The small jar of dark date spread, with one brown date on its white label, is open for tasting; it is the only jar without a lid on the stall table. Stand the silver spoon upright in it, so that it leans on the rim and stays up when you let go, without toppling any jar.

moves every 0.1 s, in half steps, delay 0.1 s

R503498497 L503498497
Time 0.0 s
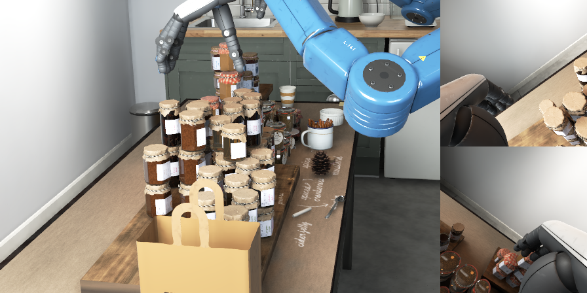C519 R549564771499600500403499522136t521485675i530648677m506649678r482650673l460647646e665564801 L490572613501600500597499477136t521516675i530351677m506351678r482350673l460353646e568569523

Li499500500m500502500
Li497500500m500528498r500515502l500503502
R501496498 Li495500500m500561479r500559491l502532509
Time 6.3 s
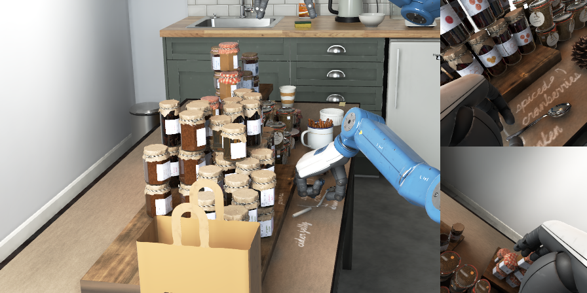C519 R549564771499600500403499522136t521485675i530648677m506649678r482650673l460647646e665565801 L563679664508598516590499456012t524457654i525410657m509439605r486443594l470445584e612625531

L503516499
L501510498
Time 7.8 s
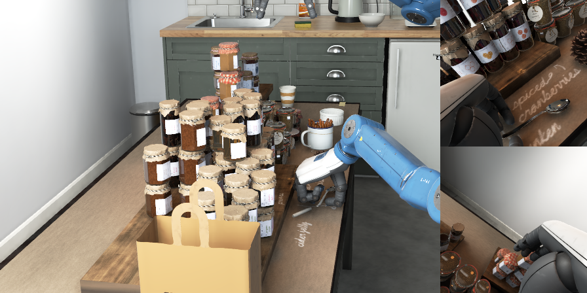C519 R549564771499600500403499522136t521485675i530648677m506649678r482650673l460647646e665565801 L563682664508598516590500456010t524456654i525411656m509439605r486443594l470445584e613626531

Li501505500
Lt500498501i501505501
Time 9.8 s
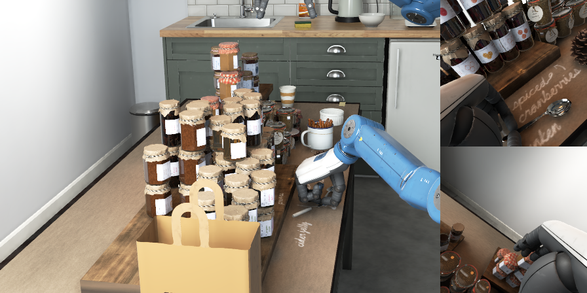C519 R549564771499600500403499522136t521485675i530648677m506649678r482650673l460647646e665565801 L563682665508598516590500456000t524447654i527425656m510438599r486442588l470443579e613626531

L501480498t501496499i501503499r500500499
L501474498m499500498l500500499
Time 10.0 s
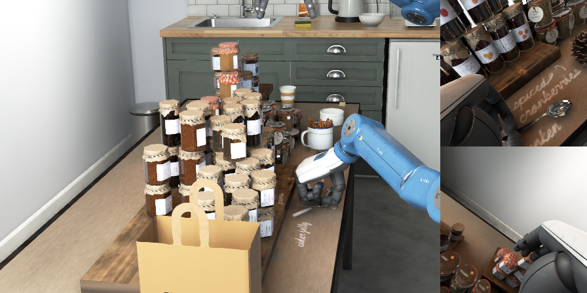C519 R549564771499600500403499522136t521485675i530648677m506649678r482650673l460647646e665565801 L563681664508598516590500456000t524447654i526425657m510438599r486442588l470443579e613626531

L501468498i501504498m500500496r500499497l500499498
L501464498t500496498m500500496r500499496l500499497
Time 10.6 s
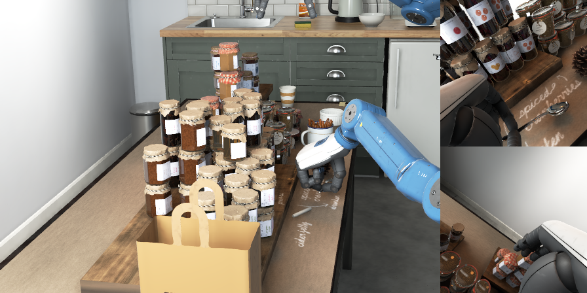C519 R549564771499600500403499522136t521485675i530648677m506649678r482650673l460647646e665565801 L563672664508598516590500456000t525446654i526425657m509438592r486441582l469442575e610624531

Lr500498498
hold
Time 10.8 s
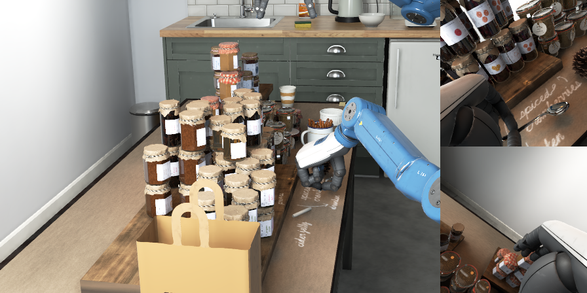C519 R549564771499600500403499522136t521485675i530648677m506649678r482650673l460647646e665565801 L563671664508598516590500456000t525446654i526425657m509437590r486440581l469441573e610624531

L501496498m500499499l500500499
L498480506498504506500
L496458516496510511500e470488516
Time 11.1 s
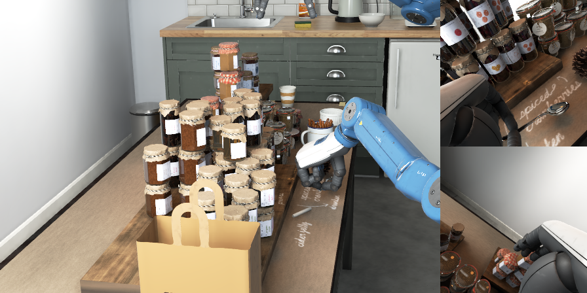C519 R549564771499600500403499522136t521485675i530648677m506649678r482650673l460647646e665565801 L563671664508598516590500456000t525446654i526425657m509436589r486439580l469441573e609624532

L494436528494516517500i501506496e457482528
L490424537491520522500i501506497r500500499e450480536
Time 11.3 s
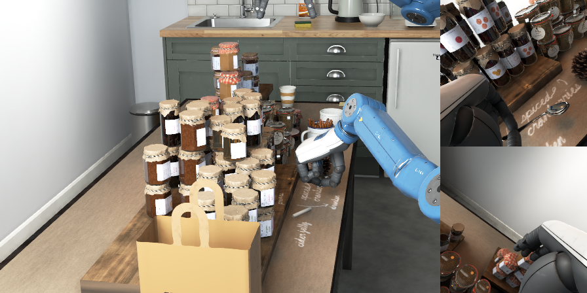C519 R549564771499600500403499522136t521485675i530648677m506649678r482650673l460647646e665565801 L562666666503599514588504452000t525446654i526425657m509436589r486439580l468441572e605622534

L485418544492522527500e445476543
L482418547491524529500
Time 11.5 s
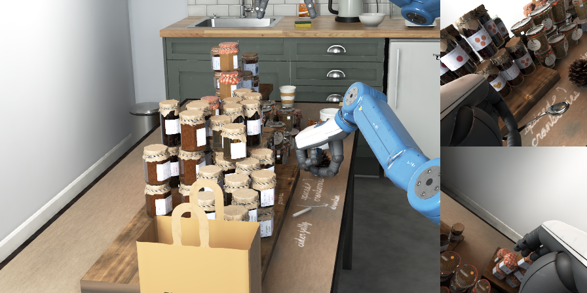C519 R549564771499600500403499522136t521485675i530648677m506649678r482650673l460647646e665565801 L561660669498599511585508447000t525446654i526425657m509436589r486439580l468441572e603621536

L480420546489524528500t500496499i501505497
L480422546489526528500
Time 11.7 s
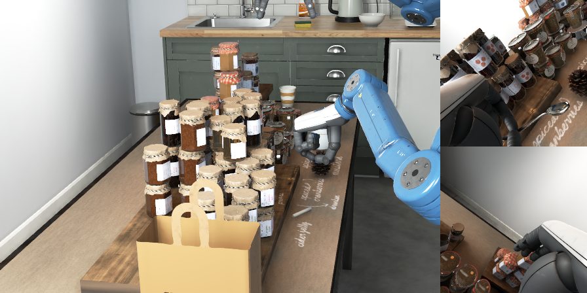C519 R549564771499600500403499522136t521485675i530648677m506649678r482650673l460647646e665565801 L558650676486599508577516438000t525446654i526425657m509436589r486439579l468441572e594617543

L481428544491526529500i501506496
L482430542491526529500t500497499i501504497m500501501r500500501l501500501e450460536
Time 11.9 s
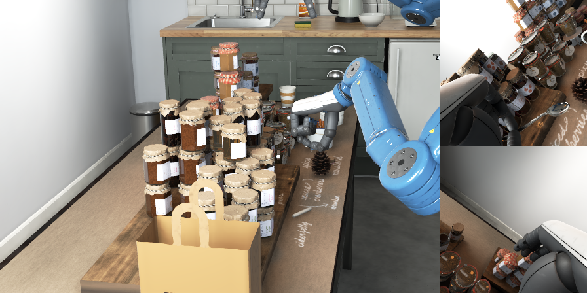C519 R549564771499600500403499522136t521485675i530648677m506649678r482650673l460647646e665565801 L556644679479598506571519432000t525446654i526425657m509436589r486439579l468441572e592615545

L480432542491524529500m500501504r500501503l501501503e450456535
L478434541491524529500m500501505r500502504l501502504e453456533
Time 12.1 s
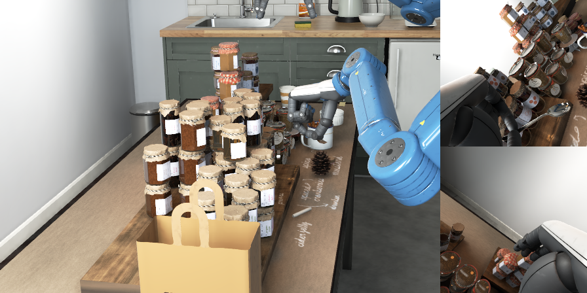C519 R549564771499600500403500522136t521485675i530648677m506649678r482650673l460647646e665565801 L553637684469595505562524425000t524446654i526425657m509436589r486439580l469441572e587611549

L478438541491524529500m500501505r500502504l501502504e456456530
L478438541491526529500m500501504r500501504l501501503
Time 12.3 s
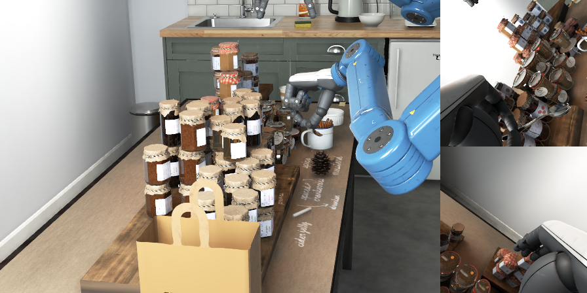C519 R549564771499600500403499522136t521485675i530648677m506649678r482650673l460647646e665564801 L550630688460591504553527419000t524446654i527425657m509437593r486440582l469442575e582607552

L478438541491526529500m500500503l501500502
L478438541492526527500
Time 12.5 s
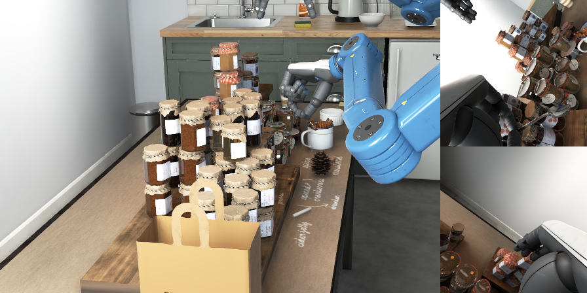C519 R549564771499600500403499522136t521485675i530648677m506649678r482650673l460647646e665564801 L547624693451587504542528414000t524446654i527425657m509438595r486441585l469443577e577602555

L476440540492524527500m500500502l501500501
L474442539491524529500
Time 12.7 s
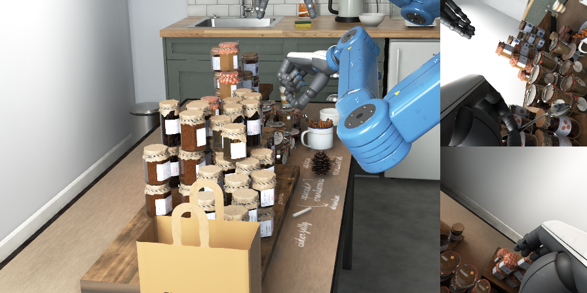C519 R549564771499600500403499522136t521485675i530648677m506649678r482650673l460647646e665564801 L544617698443582506531529409000t524446654i527425657m509438597r486441586l470443578e573597558

L472442541493526529500e464444516
L470442540493526529500e463438514
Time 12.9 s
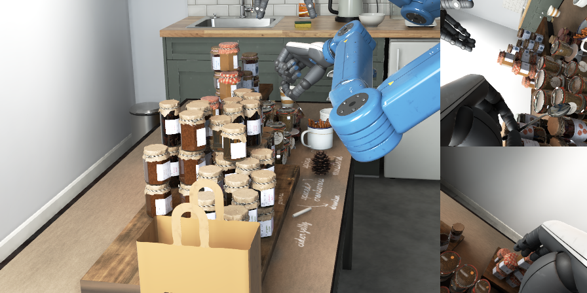C519 R549564771499600500403499522136t521485675i530648677m506649678r482650673l460647646e665564801 L541611702435576508521528406000t524446654i527425657m509438598r486441586l470443579e570592560

L468442539491526529500e466438515
L469444542492526527500e470440516
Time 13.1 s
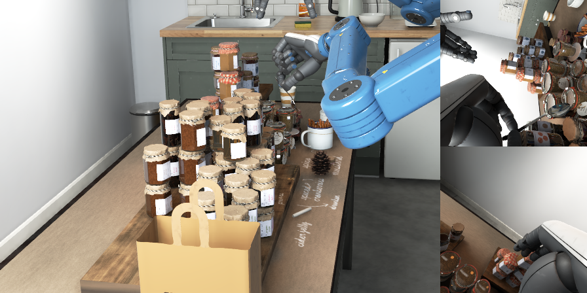C519 R549564771499600500403499522136t521485675i530648677m506649678r482650673l460647646e665565801 L537605707428569512509526404000t524446654i527425657m509438598r486441587l470443579e566586562

L465442542492526527500
L461444541491526529500
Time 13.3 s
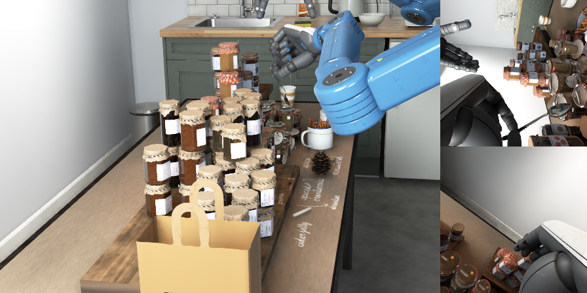C519 R549564771499600500403499522136t521485675i530648677m506649678r482650673l460647646e665564801 L533599712423562516498523403000t524446654i527425657m509438598r486441587l470443579e562579564

L456444543491526529500
L451448543492526527500
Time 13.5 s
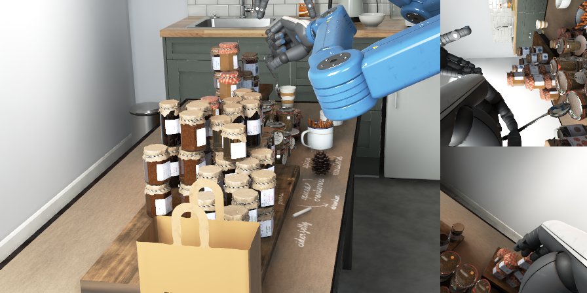C519 R549564771499600500403499522136t521485675i530648677m506649678r482650673l460647646e665564801 L529593717418554521487518402000t524446654i527425657m509438598r486441587l470443579e559573565

L442450544492526527500
L435458541492526527500
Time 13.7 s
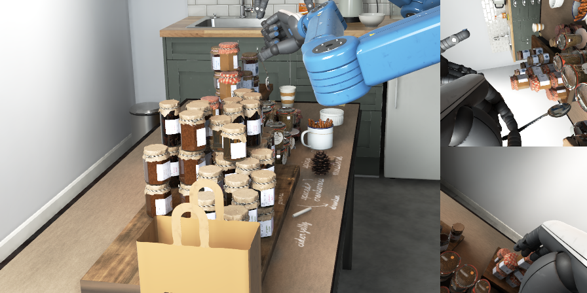C519 R549564771499600500403499522136t521485675i530648677m506649678r482650673l460647646e665564801 L523588722415546526477512404000t524446654i527425657m509438598r486441587l470443579e557566567

L431480529493524525500
L433506513494520521500
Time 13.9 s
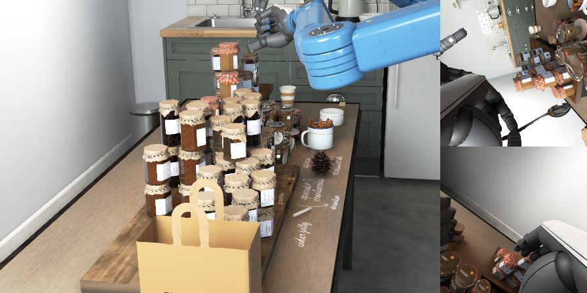C519 R549564771499600500403499522136t521485675i530648677m506649678r482650673l460647646e665564801 L517583727414539532467506406000t524446654i527425657m509438598r486441587l470443579e555558569

L449522498497516514500
L469524490498512510500
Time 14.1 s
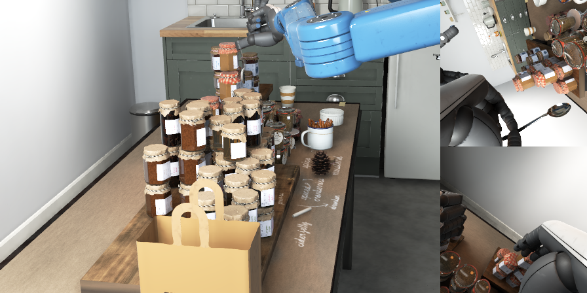C519 R549564771499600500403499522136t521485675i530648677m506649678r482650673l460647646e665564801 L509583730413533537461500408000t524446654i527425657m509438598r486441587l470443579e554554570

L489516489
L498506493
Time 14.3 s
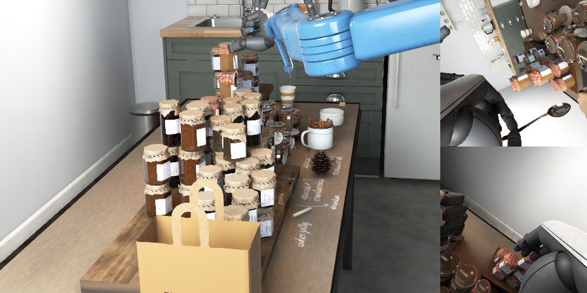C519 R549564771499600500403499522136t521485675i530648677m506649678r482650673l460647646e665564801 L506585729414530541457498410000t524446654i527425657m509438598r486441587l470443579e554554568

L503498497m500500499l500500499
Lm500499497r500500498l500499498
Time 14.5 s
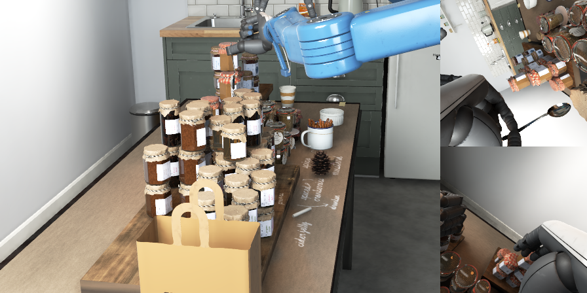C519 R549564770499600500403499522136t521485675i530648677m506649678r482650673l460647646e665564801 L505586729414529542456497410000t524446654i527425657m509438598r486441587l470443579e554555568

hold
Lm500500497r499499498
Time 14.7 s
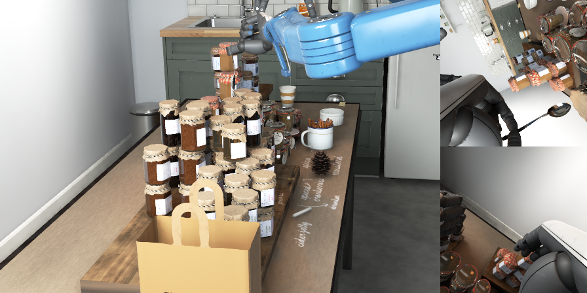C519 R549564771499600500403499522136t521485675i530648677m506649678r482650673l460647646e665564801 L505586729414529542456497410000t524446654i527425657m510438597r486441586l469443578e554555568

L504502495500498500500t501497499l501500499
L505512493503494499500e505522510
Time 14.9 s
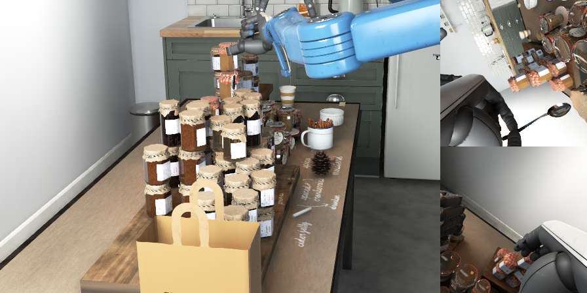C519 R549564771499600500403499522136t521485675i530648677m506649678r482650673l460647646e665564801 L505586729414530541456497410000t524446654i527425657m510437595r486441585l469442577e554555568

L505522491503492499500
L505528491503492499500r500500499
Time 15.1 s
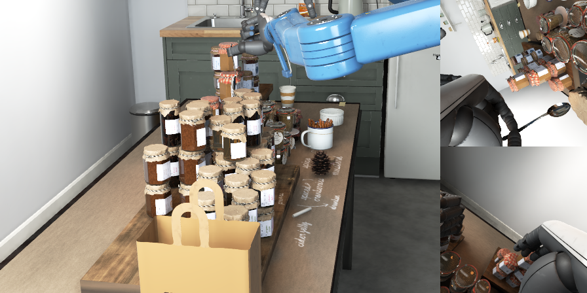C519 R549564771499600500403499522136t521485675i530648677m506649678r482650673l460647646e665564801 L505588729413530540457498410000t525446654i527425657m510438594r485440584l470442576e554556568

L505528493502494501500
L503528497
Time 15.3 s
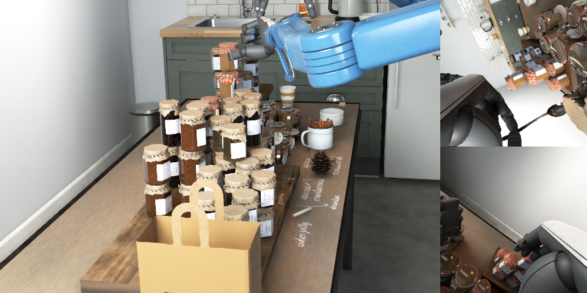C519 R549564771499600500403499522136t521485675i530648677m506649678r482650673l460647646e665564801 L506591728412530538460499408000t525446654i527425657m510438594r486441584l470443576e555560568

L501526496
L501524496
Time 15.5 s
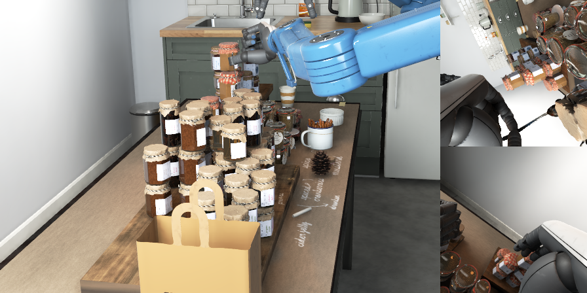C519 R549564771499600500403499522136t521485675i530648677m506649678r482650673l460647646e665564801 L506595728412530537461499408000t525446654i527425657m510438594r486441584l470443576e557565568

L503522497
L503518499
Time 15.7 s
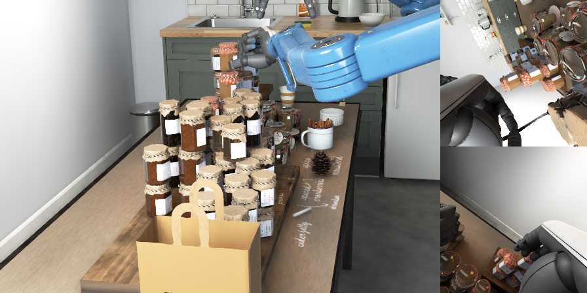C519 R549564771499600500403499522136t521485675i530648677m506649678r482650673l460647646e665564801 L506597727412530537461499408000t525446654i527425657m510438594r486441584l470443576e557567568

L503518497
L501518496
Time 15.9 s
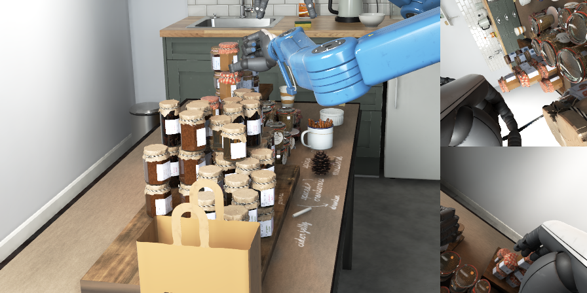C519 R549564771499600500403499522136t521485675i530648677m506649678r482650673l460647646e665564801 L506599728412529537461499408000t525446654i527425657m510438594r486441584l470443576e558568568

L501518496
L501516496
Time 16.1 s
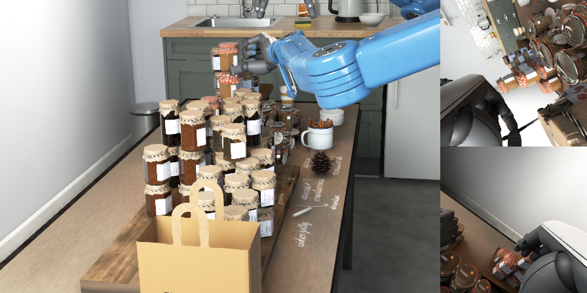C519 R549564771499600500403499522136t521485675i530648677m506649678r482650673l460647646e665564801 L506601728412530537461499408000t525446654i527425657m510438594r486441584l470443576e558570568

L500518500498500499500
L499522504493500497500
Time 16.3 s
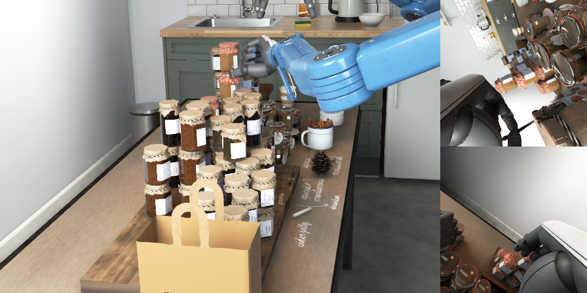C519 R549564771499600500403499522136t521485675i530648677m506649678r482650673l460647646e665564801 L506603728412529537461499408000t525446654i527425657m510438594r486441584l470443576e559572569

L496524511485500494500
L496524516478500491500
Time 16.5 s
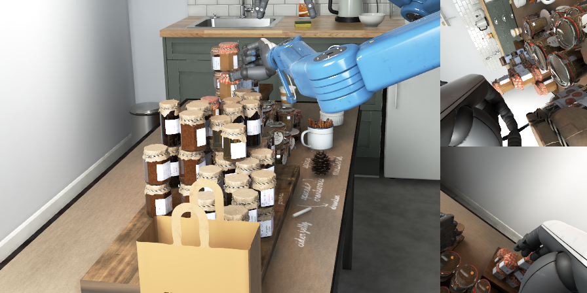C519 R549564771499600500403499522136t521485675i530648677m506649678r482650673l460647646e665564801 L506606728412531536461498408000t525446654i527425657m510438594r486441584l470443576e559571570

L495520518476500489500
L495512513478500490500m499500501r500500501l500500501
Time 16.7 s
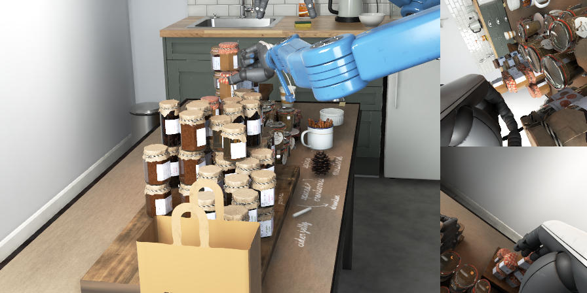C519 R549564771499600500403499522136t521485675i530648677m506649678r482650673l460647646e665564801 L505609730413536534461492408000t525446654i527425657m510438594r486441584l470443576e557565574

L497504507484500492500m499500502
Lm500500503r500501502l501500502
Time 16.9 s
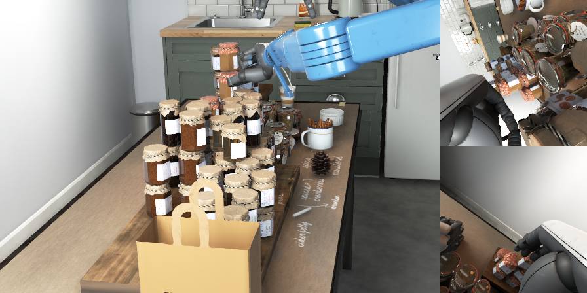C519 R549564771499600500403499522136t521485675i530648677m506649678r482650673l460647646e665564801 L504611732414541531461486409000t525446654i527425657m509438594r486441584l469443576e555557579

L501498496r500501502
Lm500500502
